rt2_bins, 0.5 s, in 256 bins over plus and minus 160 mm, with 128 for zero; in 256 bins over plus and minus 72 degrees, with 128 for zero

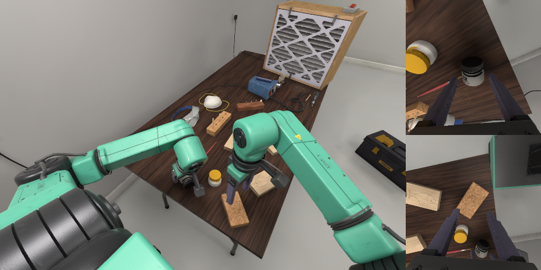R 383 149 124, 0 0 -100, -98 18 0, 54. L 368 342 44, 19 34 -92, -93 37 -5, 62. Camera 116 54 606, 55 46 -70, 64 -77 0

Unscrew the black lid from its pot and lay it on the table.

0 128 128 128 128 128 128 83 127 127 112 128 128 128 59
